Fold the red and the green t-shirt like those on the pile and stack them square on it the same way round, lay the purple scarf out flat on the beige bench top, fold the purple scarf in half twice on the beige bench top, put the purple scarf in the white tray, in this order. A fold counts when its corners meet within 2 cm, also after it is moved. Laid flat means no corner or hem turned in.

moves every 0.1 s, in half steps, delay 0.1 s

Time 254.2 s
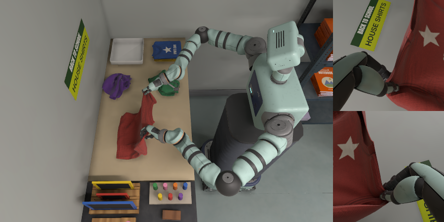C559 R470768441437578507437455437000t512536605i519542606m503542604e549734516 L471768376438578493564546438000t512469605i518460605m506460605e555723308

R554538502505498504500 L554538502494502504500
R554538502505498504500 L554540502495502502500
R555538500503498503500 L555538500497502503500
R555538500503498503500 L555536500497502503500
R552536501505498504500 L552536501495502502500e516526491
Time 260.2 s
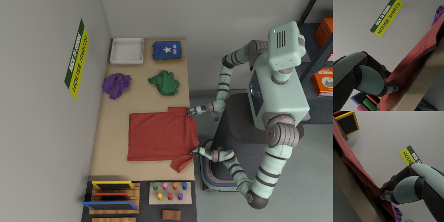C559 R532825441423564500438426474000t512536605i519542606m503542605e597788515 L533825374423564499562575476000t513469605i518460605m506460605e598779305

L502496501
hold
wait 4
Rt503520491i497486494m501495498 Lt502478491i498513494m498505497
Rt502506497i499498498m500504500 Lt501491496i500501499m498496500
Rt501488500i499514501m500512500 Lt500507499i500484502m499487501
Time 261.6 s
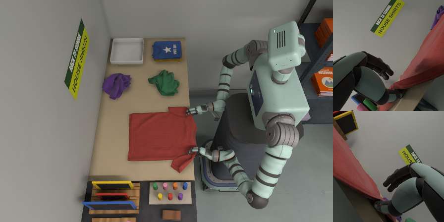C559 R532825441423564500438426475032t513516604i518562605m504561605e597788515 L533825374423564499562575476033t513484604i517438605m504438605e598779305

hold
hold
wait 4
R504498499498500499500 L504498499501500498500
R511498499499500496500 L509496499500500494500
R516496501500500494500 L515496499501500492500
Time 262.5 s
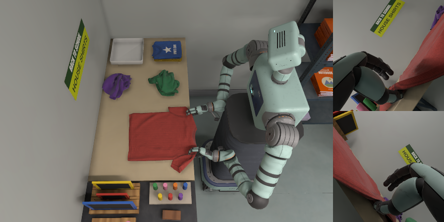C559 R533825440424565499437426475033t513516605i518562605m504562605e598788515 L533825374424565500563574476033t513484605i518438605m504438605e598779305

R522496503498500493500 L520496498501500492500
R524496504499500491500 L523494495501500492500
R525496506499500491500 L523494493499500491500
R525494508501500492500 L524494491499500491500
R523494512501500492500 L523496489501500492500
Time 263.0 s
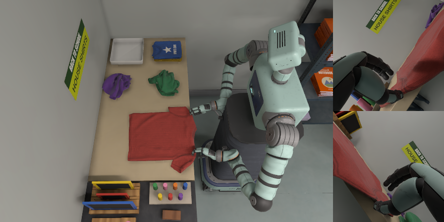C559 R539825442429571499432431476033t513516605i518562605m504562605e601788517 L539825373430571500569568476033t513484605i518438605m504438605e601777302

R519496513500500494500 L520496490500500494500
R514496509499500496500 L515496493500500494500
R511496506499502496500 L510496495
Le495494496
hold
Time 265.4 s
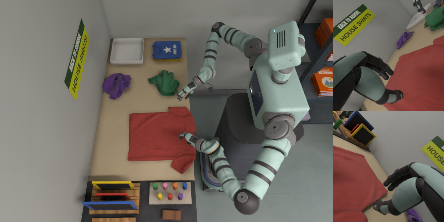C559 R519793450465591481421460454033t513516605i518562605m504562605e575742538 L520793384470593521573537443033t513484605i518438605m504438605e569732295

R445446526509492486500 L467444565488522485500e431408567
R453448526508492488500 L481446568489520490500e441416573
R457450528508492490500 L491446575492518493500e451420576
R461456529506492489500 L496452581492518493500
R460454531508492490500 L494452587491520495500
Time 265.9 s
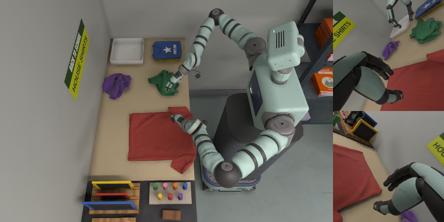C559 R504779457478596485421474445033t513516605i518562605m504562605e568719537 L511779402486598516564521426033t513484605i518438605m504438605e551709314

R464464532508492490500 L497462590491520495500
R463460534507494492500 L498458592491520495500
R465460535507494492500 L499462590492518493500
R469462534508492490500e495486490 L497464590493516496500e502452611
R472464533507492492500e494500494 L499464589494516498500
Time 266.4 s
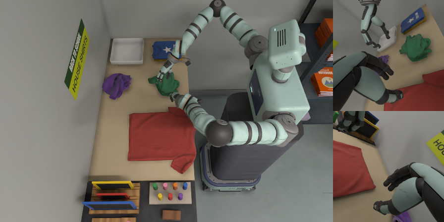C559 R493768467488599490423484438033t513516605i518562605m504562605e567704533 L510768427495599509549511414033t513484605i518438605m504438605e545687346

R472464533506492494500 L506468587495518496500
R470462532506490494500 L510466584495518496500
R473468535504490493500 L516472584497518497500
R474468540504492495500 L523474588498518499500e496526573
R475468542505492498500 L527474589498516499500
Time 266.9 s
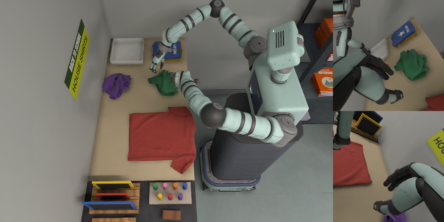C559 R484760477495600495428493431033t513516605i518562605m504562605e565704532 L511760452499600504534504406033t513484605i518438605m504438605e542693363

R476470545506492496500 L531474589496516499500
R477472543506492496500 L533478583496516499500
R483478532505492498500 L528484567497512501500
R488484521 L521488545499508502500
R494488511503498499500 L512492521502504501500
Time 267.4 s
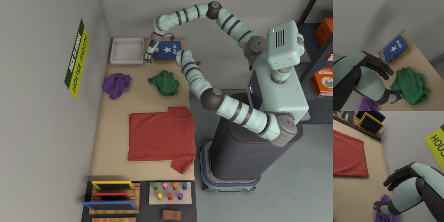C559 R477753490500600499434499425033t513516605i518562605m504562605e561706529 L518755477500600499519499402033t513484605i518438605m504438605e545700386

L507496504502502501500
hold
hold
hold
hold
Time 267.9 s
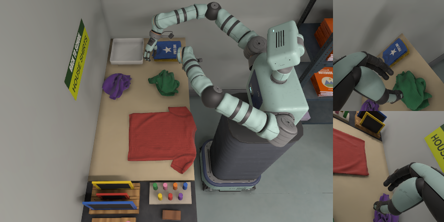C559 R476752491500600500434500425033t513516605i518562605m504562605e561706528 L519754479500600500518500402033t513484605i518438605m504438605e545700387

hold
R504496495 L502496494
L502496494
hold
hold
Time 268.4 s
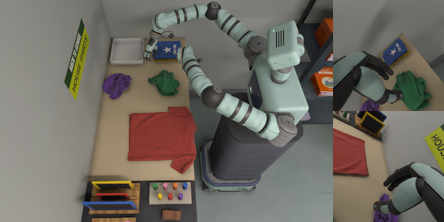C559 R476752491500600500434500425033t513516605i518562605m504562605e561706528 L519754479500600500518500402033t513484605i518438605m504438605e545700387

hold
B501502500
B505511500
B511523500
B516535500
B520545501
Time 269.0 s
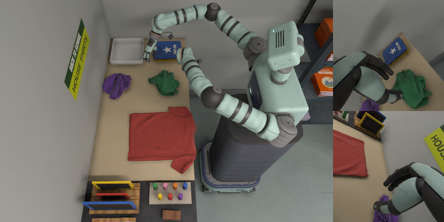C559 R475752488500600499434499425033t513516605i518562605m504562605e558706523 L518754476500600499518499402033t513484605i518438605m504438605e543700381

B523551501
B525554500
B525553500
R508498509 B523549500
B519542501
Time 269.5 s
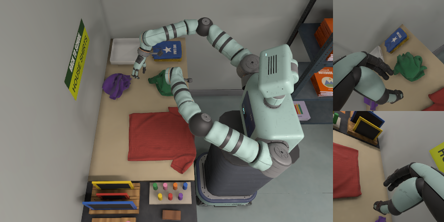C559 R461752457500600500434500425033t513516605i518562605m504562605e546706495 L504754445500600500518500402033t513484605i518438605m504438605e530700354

B515533501
B509521500
B504509500
hold
hold
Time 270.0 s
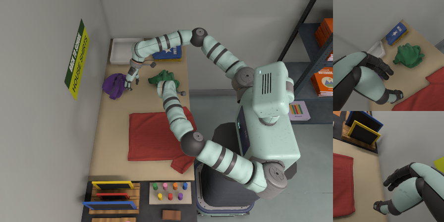C559 R454751441500600500434500425033t513516605i518562605m504562605e539705480 L497754429500600501518501402033t513484605i518438605m504438605e524700339

hold
hold
hold
hold
hold
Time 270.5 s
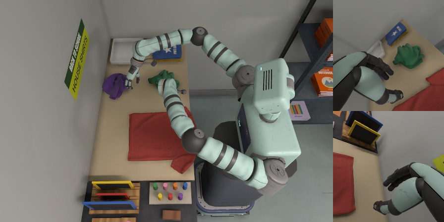C559 R455752443500600500434500425033t513516605i518562605m504562605e539706480 L497754431500600500518500402033t513484605i518438605m504438605e524700338

hold
hold
hold
R502504494e494514498 L502504494e492518497
R500514494e494538504 L500514494e489542496
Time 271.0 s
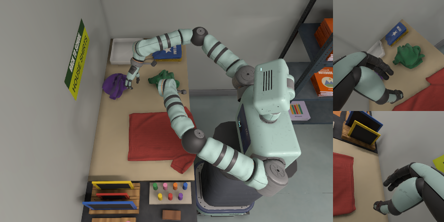C559 R455752443500600500434500425033t513516605i518562605m504562605e539706480 L497754431500600500518500402033t513484605i518438605m504438605e524700339

R499524496e492554506 L499524496e484556497
R501534498e491560508 L501534498e484562497
R502542501e493562508 L503542499e482568498
R502544501500500500500e494560506 L503544499501500498500e484566499
R505536498e492554506 L503538497e485554499
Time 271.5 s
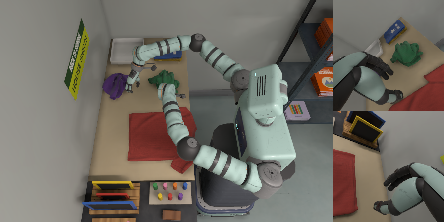C559 R454763443500600500434500425033t513516605i518562605m504562605e537722483 L497765430500600500518500402033t513484605i518438605m504438605e519718336

R503532497e492548506 L503532497e485548499
R503536497e490554505 L503536497e484554499
R501538496e490556505 L503536497e484556499
R501534498e490550505 L503534499e485550501
R503536499501500498500e492550506 L503536499e485550501
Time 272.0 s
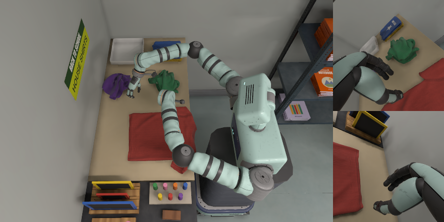C559 R454773443500600500434500425033t513516605i518562605m504562605e537733485 L497775430501600500518500402033t513484605i518438605m504438605e515729335

R504536499e490550505 L503536497e483552501
R503536497e492550506 L503536497e483552501
R501534496e492550506 L503536497e483552501
R503532499e492548506 L501534496e483548501
R503534499e492550506 L503534497e483550501
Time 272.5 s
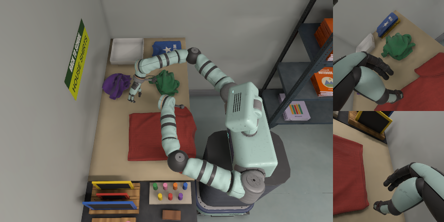C559 R454785443501600500434501425033t513516605i518562605m504562605e535749487 L497787430501600500518500402033t513484605i518438605m504438605e509745334

R503534497e492548506 L503534499e482548502
R503534497e491550508 L503534499e482550502
R503534499e491552508 L503534497e480552502
R503538499e491554508 L503536497e480554502
R503536499e491552508 L503536499e480554502
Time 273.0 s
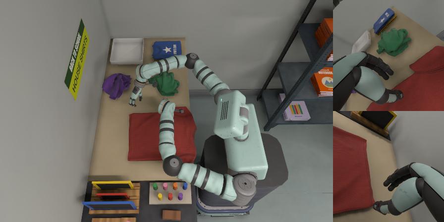C559 R454796443501600500434501425033t513516605i518562605m504562605e534763490 L497798430501600500518500402033t513484605i518438605m504438605e504758334

R503532499e491552508 L503536499e480552504
R503530497e491554508 L505534498e478554503
R505526498499500502500e491554508 L505528498e478552503
R505516498e492546506 L505518498499500502500e482542504
R505506498e491530501 Le490526503
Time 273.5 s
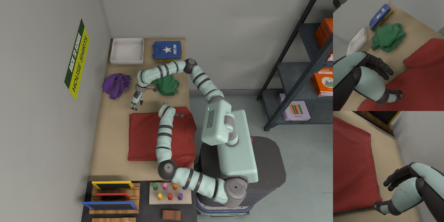C559 R454805443501600500434500425033t513516605i518562605m504562605e533773492 L497807430501600500518500402033t513484605i518438605m504438605e499769334

R505494498e492512497 L505496498
Re494508498
hold
R499504497500500500500
R498500499
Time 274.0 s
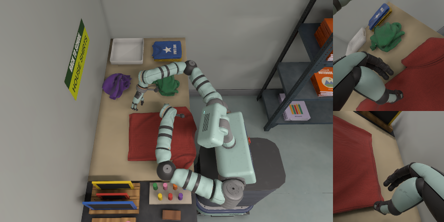C559 R455805442500600500434500425033t513516605i518562605m504562605e532777493 L498808430500600500518500402033t513484605i518438605m504438605e498772334

B500498500
B498488500
B495473499
B492463499
B492462499
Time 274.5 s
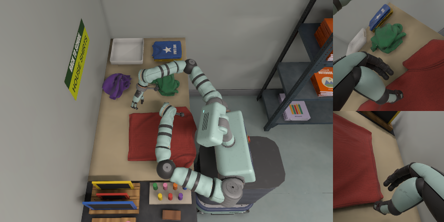C559 R456805449500600501434500425033t513516605i518562605m504562605e535777503 L499808437500600501518501402033t513484605i518438605m504438605e500772345

B494470499
B497485499
hold
hold
hold
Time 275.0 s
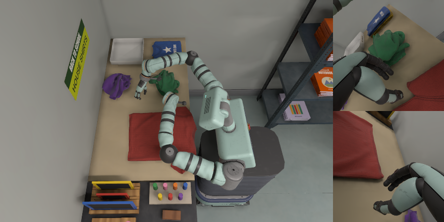C559 R459806462500600500434500425033t513516605i518562605m504562605e536777511 L501808449500600500518500402033t513484605i518438605m504438605e501772352

hold
hold
hold
hold
L502496494
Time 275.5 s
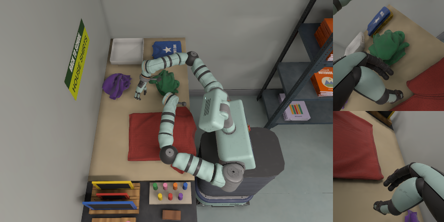C559 R459806462500600500434500425033t513516605i518562605m504562605e537777511 L501808449500600500518500402033t513484605i518438605m504438605e501772353

R503496499 Le504478501
Le509448499
Le515436501
Le518442504
Le517454506
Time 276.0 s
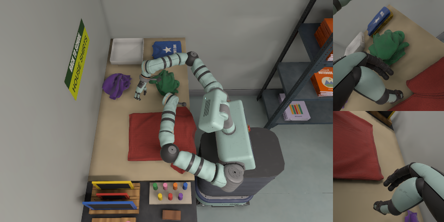C559 R459806461500600500434500425033t513516605i518562605m504562605e537777511 L501808449500600500518500402033t513484605i518438605m504438605e503762352

hold
hold
hold
hold
hold
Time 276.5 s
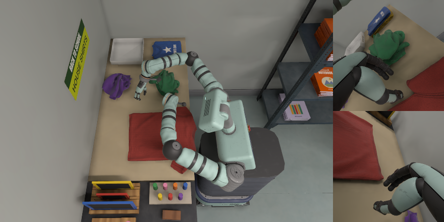C559 R458806461500600500434500425033t513516605i518562605m504562605e537777511 L501808449500600500518500402033t513484605i518438605m504438605e505756353

Re495490496
Re503480499
Re503472499
Re499472496
Re502472494 Le501500504
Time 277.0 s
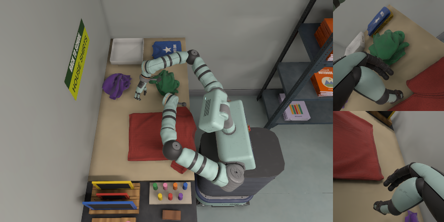C559 R459806461500600500434500425033t513516605i518562605m504562605e538773511 L501808449500600500518500402033t513484605i518438605m504438605e505756353

Re501470492
hold
hold
hold
hold
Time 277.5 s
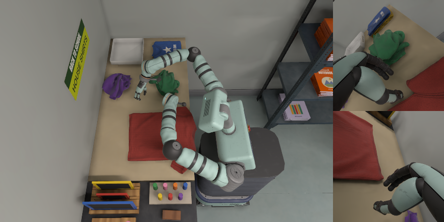C559 R458806461500600500434500425033t513516605i518562605m504562605e539767510 L501808449500600500518500402033t513484605i518438605m504438605e505755353

R493498483500492500500 L513498500500502500500
R482500466500484500500 L522500499500504500500
R473504455500476500500e448510474 L526504498500504500500
R471510450500472500500 L528506499500506500500
R471516450500470500500 L529512501500508500500
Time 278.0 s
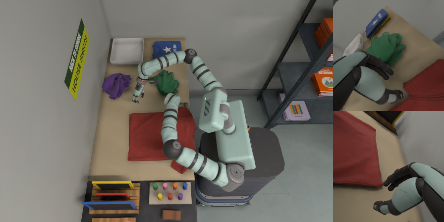C559 R455806456500600500443500418033t513516605i518562605m504562605e532768507 L505809449500600500516500401033t513484605i518438605m504438605e506755353

R473518455499470502500 L529516501502506501500
R476524460499470502500 L530520500502506501500
R479528463501470503500 L526522498500506500500
R479530468501470503500 L523526500500508500500
R482534473500470500500 L522528499500506500500
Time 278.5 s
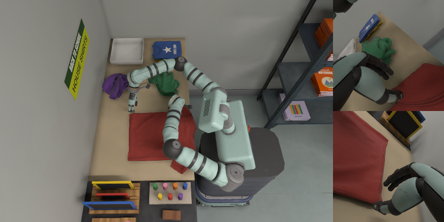C559 R447813444500600500469500405033t513516605i518562605m504562605e518774497 L512814450500600500509500400033t513484605i518438605m504438605e506757354

R484542478500472500500 L520536498500506500500
R489546483500478500500 L518542498
R494542487500484500500 L511538498500502500500
R496530492501488503500 L507530498
R499516496501494503500 L507516498
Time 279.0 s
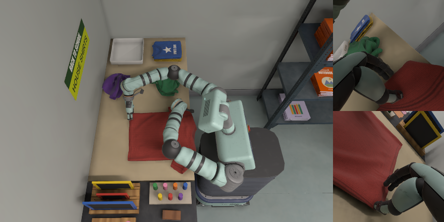C559 R442825439501600499492499400033t513516605i518562605m504562605e509783488 L516825450500600500505500400033t513484605i518438605m504438605e505762356

hold
R503496499500500500500
hold
hold
hold
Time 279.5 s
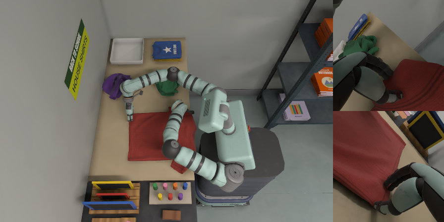C559 R442828438500600500495500400033t513516605i518562605m504562605e508784487 L517827450500600500504500400033t513484605i518438605m504438605e504763357

R503498497 L503500499
R503500497 L503502499
L501504498
R503498499 L501504496
R503498499 L503502497
R503500499 L503502499
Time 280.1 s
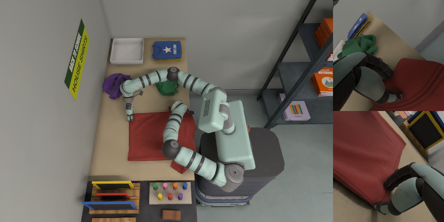C559 R442828438500600500495500400033t513516605i518562605m504562605e508784487 L516829450500600500504500400033t513483605i518438605m504438605e504764357

L503504499
L503506497
R503500499 Lm499499501
L501504498i499499501
R503500499 Lt501500500
R503502499
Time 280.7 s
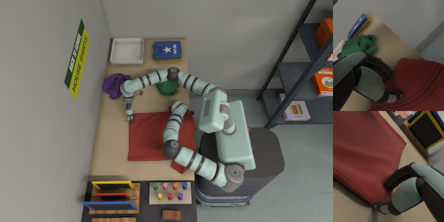C559 R442829438500600499495499400033t513516605i518562605m504562605e508785487 L517829450500600500504500400033t512484605i517438605m503438605e504764357

L501504498m500499501
Li500499500
hold
Lt501500500m500498502
hold
Rt500506500i500496500m500495500 Lt501495500i500505500m500504501
Lt500495500m500505500
Rt500506500i500496500m500495500 L501502496t500495500i500506500m500505500
Rt500505500i500496500m500495500 Lt500495500i500506500m500505500
Rt500505500i500496500m500495500 Lt500495500i500506500m500505500
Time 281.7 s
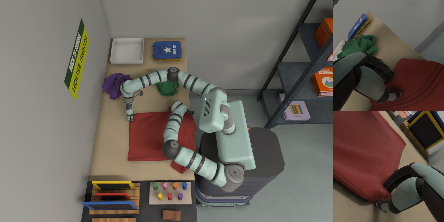C559 R442829438500600499495499400024t513521605i518559605m504558605e508785487 L517829450500600500504500400024t513480605i517443605m503443605e504765357

R502500501i500496500m500495500 L501504498t500495500i500506500
Rt500505500i500496500m500495500 Lt500495500i500506500m500504501
Rt500505500i500496500m500495500 Lt500495500i500506500m500504501
Rt500505500i500496500m500495500 Lt500494500i500506500m500504501
Rt500505500i500496501m500495500 Lt500494500i500506500m500505500
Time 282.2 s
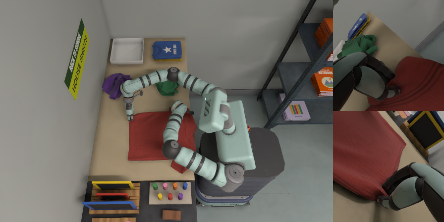C559 R442829438500600499495499400012t513528605i518554605m504551605e508785487 L517829450500600500504500400012t513475605i517451606m503450605e504765357

R503502499t499506500i500496501m500494500 Lt500493499i500507499m500505500
Rt499506500i500495500m500494500 Lt500492499i500507498m500505500
Rt500506499i500493499m500494499 L501502498t500496499i500507498m500505500
Rt500508499i500492499m500493499 Lt500497499i500502499m500505500
R502502501t500507499m500493499 L501504498m500506500
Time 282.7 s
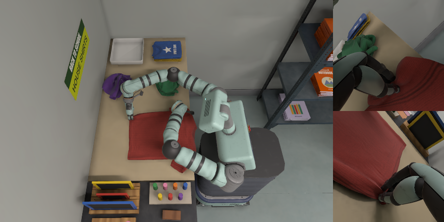C559 R442829438500600499495499400002t513532606i518549606m504545606e508785487 L517829450500600500504500400004t512472606i518456606m503456606e504764357

Rt501508497i500496498m500496498 Lt501493498i500503499m500502499
Rt501518494i499490496m500493496 Lt501485496i499508497m501503498
Rt502526490i499486493m501490494 Lt502477492i499513495m501505496
Rt503528489i499484493 Lt503474490i498515493m501506496
L503504499
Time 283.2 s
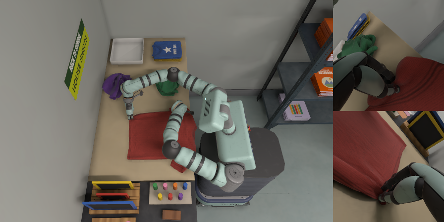C559 R442829438500600499495499400000t512533606i518546606m503544607e508785487 L517829450500600500504500400002t513472605i518457606m503457605e504765357

Li496513494
Ri494489495
Ri494491496
Ri495490495
Ri499487494
